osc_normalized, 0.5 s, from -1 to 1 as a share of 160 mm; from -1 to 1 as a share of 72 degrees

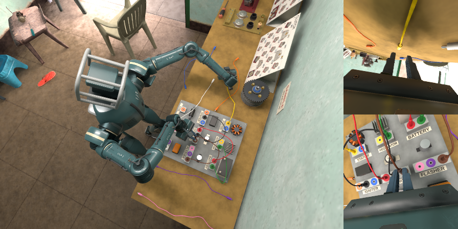R 462 18 98, 54 1 -84, -13 -99 -10, 10. L 475 549 41, -35 72 -60, -89 -45 -2, 27. Base. Camera 555 -267 1231, -22 30 -93, 91 39 -9

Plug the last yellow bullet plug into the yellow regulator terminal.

[-0.002, -0.002, -0.142, -0.075, -0.017, 0.073, 1.00, 0.005, 0.018, -0.027, 0.004, 0.017, -0.011, 0.51, 0.000, 0.000, 0.000]
